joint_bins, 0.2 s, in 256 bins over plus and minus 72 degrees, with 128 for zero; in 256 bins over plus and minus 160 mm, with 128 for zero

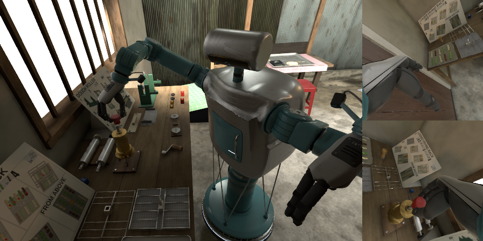R joints 141 39 -105 100 90 -71 52, 581 -157 251, 0 -1 -100, 99 16 0, 31, tips 16 21 125, 21 67 125, 4 66 126. L joints -61 82 135 120 104 -108 25, 328 441 306, 0 0 -100, -100 0 0, 96, tips 15 12 123, 21 -106 124, 4 -106 125. Torso joints 186. Base. Camera 631 523 642, -36 -74 -56, -88 47 -6

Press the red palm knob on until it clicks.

128 128 128 128 128 128 127 41 128 128 128 128 128 128 128 128 128 128 128 128 128 128 128 128 255 128 128 128 128 128 128 128 128 128 128 128 128 128
